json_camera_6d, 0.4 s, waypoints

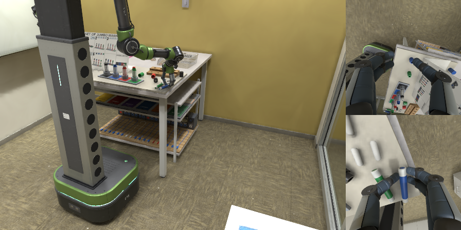R -34 -206 1858, -2 89 45, 76 31 -57, 12, tips 0 -16 145, 12 14 146, -12 13 147. L -888 -541 2000, -2 89 45, 21 -43 88, 39, tips 0 29 146, 12 -27 147, -12 -27 147. Base. Camera 1437, 2 -89 -45
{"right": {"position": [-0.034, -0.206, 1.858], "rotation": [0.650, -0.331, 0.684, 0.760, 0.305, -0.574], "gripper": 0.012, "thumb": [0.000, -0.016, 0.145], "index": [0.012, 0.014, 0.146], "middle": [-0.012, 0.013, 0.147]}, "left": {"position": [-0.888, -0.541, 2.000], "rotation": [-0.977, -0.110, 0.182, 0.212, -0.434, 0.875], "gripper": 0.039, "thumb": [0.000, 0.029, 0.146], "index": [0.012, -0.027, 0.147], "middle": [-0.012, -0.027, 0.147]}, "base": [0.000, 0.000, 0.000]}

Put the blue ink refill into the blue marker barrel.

{"right": {"position": [-0.030, -0.281, 1.862], "rotation": [0.558, -0.370, 0.742, 0.830, 0.266, -0.491], "gripper": 0.000, "thumb": [0.000, -0.008, 0.142], "index": [0.012, 0.007, 0.144], "middle": [-0.012, 0.006, 0.145]}, "left": {"position": [-0.888, -0.541, 1.999], "rotation": [-0.977, -0.110, 0.182, 0.212, -0.434, 0.875], "gripper": 0.040, "thumb": [0.000, 0.028, 0.145], "index": [0.012, -0.028, 0.147], "middle": [-0.012, -0.028, 0.147]}, "base": [0.000, 0.000, 0.000]}
